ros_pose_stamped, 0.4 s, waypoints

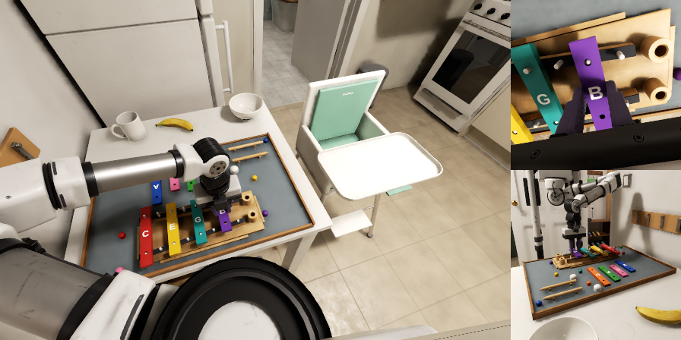R 556 40 78, 0 1 -100, 16 -99 -1, 27. Base. Camera 245 -11 644, 61 -9 -79, -14 -99 0
pose: {position: {x: 0.5556, y: 0.0403, z: 0.0785}, orientation: {x: -0.997, y: -0.083, z: 0.002, w: 0.004}}
gripper: {position: 0.0267}
base: {forward: 0.0000, left: 0.0000, turn_left: 0.000}

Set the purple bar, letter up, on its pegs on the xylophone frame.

pose: {position: {x: 0.5553, y: 0.0402, z: 0.0684}, orientation: {x: -0.997, y: -0.083, z: 0.002, w: 0.002}}
gripper: {position: 0.0000}
base: {forward: -0.0001, left: 0.0000, turn_left: 0.000}
